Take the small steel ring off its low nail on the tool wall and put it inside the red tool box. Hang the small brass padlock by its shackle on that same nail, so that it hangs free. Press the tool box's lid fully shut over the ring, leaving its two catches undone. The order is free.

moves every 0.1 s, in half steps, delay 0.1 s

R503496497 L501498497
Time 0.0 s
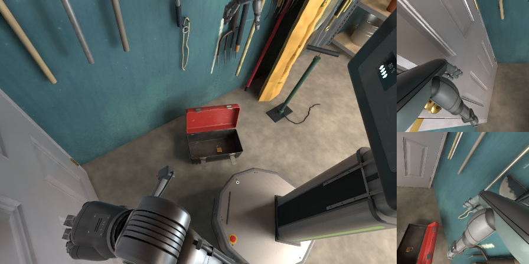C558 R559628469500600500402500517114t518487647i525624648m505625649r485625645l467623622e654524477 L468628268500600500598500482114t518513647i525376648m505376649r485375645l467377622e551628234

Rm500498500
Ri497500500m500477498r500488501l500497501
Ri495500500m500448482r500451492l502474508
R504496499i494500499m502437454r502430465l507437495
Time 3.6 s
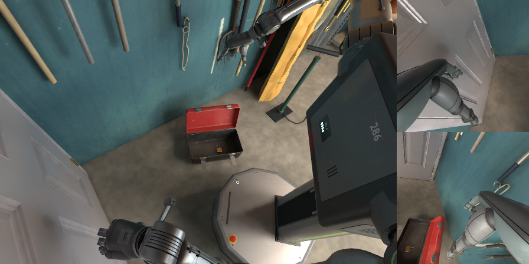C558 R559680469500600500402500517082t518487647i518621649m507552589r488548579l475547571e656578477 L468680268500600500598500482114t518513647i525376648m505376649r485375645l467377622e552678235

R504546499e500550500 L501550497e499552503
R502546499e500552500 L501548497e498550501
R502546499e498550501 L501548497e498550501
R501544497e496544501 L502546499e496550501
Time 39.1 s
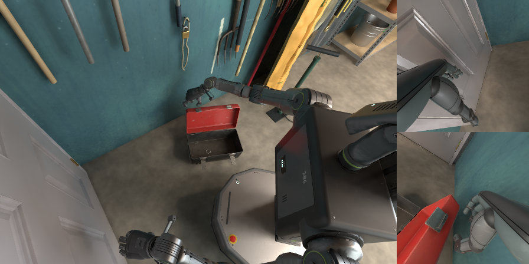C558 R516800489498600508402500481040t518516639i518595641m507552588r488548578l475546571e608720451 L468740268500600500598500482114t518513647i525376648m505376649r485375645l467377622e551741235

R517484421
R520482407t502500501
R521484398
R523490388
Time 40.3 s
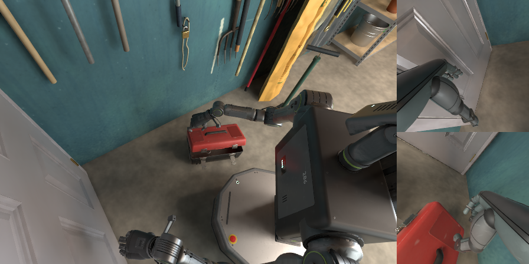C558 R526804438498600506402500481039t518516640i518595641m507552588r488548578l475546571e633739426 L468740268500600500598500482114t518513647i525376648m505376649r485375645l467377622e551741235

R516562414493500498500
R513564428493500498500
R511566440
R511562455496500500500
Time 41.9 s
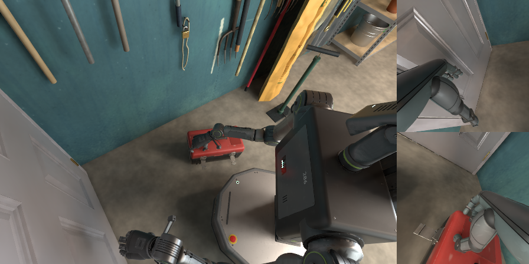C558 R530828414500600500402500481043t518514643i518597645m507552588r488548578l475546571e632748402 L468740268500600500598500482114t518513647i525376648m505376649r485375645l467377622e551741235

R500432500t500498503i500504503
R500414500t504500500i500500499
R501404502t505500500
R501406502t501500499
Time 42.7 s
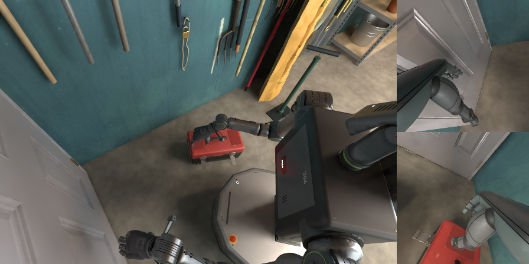C558 R530803414500600500402500481050t519509648i518603649m507552588r488548578l475546571e638745408 L468740268500600500598500482114t518513647i525376648m505376649r485375645l467377622e551741235

R500488500
hold
hold
hold
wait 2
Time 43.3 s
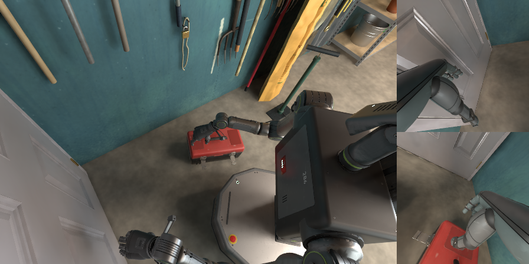C558 R530801414500600500402500481050t518509648i518603649m507552588r488548578l475546571e638745409 L468740268500600500598500482114t518513647i525376648m505376649r485375645l467377622e551741235

R500500500
hold
hold
hold
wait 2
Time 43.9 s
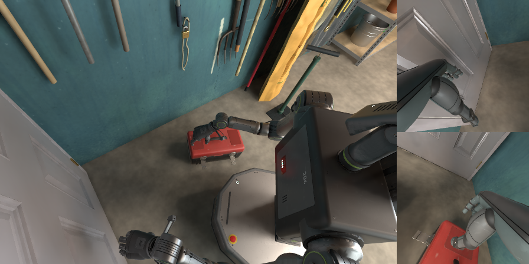C558 R530802414500600500402500481050t518509648i518603649m507552588r488548578l475546571e638745409 L468740268500600500598500482114t518513647i525376648m505376649r485375645l467377622e551741235

hold
hold
hold
hold
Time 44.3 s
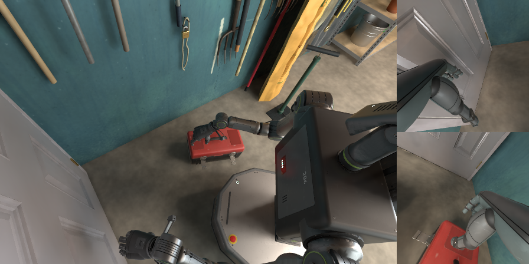C558 R530802414500600500402500481050t518509648i518603649m507552588r488548578l475546571e638745409 L468740268500600500598500482114t518513647i525376648m505376649r485375645l467377622e551741235

done
